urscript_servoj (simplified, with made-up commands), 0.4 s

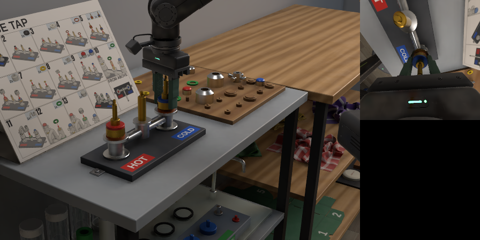R joints -79 49 75 0 55 -42, 229 543 83, 0 0 -100, 86 52 0, 38. Torso joints 476. Base. Camera -925 768 546, 89 -20 -40, -21 -98 1
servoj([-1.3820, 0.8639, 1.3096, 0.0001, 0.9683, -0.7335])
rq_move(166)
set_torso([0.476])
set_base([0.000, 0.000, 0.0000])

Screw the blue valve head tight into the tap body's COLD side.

servoj([-1.3808, 0.8617, 1.3130, 0.0027, 0.9673, 0.2378])
rq_move(189)
